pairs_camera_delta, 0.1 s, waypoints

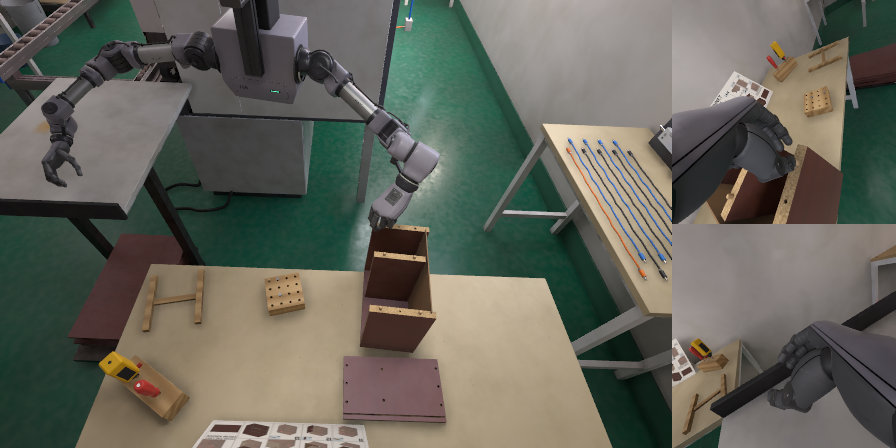R -932 -164 1186, 65 75 7, -64 60 -49, 42, tips 15 18 125, 23 76 126, 5 76 125, -13 76 122, -34 76 109. L 132 -6 1004, -2 61 79, 77 -49 40, 15, tips 15 -32 123, 22 -63 126, 5 -63 125, -11 -40 66, -27 -38 59. Base. Camera 1855, 3 -61 -79

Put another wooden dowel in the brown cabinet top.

R: position x=-2 y=-2 z=+0 rotation rx=+0.5 ry=+0.0 rz=+0.3 grip=+1 thumb thumb_x=+0 thumb_y=+0 thumb_z=+0 index index_x=+0 index_y=-1 index_z=+0 middle middle_x=+0 middle_y=+1 middle_z=+0 ring ring_x=+0 ring_y=+0 ring_z=+0 little little_x=+0 little_y=+0 little_z=+0 | L: position x=-6 y=+11 z=+19 rotation rx=+0.2 ry=-0.6 rz=+0.6 grip=+1 thumb thumb_x=+1 thumb_y=+1 thumb_z=+1 index index_x=+0 index_y=-1 index_z=+0 middle middle_x=+0 middle_y=+0 middle_z=+0 ring ring_x=+0 ring_y=+0 ring_z=+0 little little_x=+0 little_y=+0 little_z=+0 | base forward=-1 left=-1 turn_left=+0.0
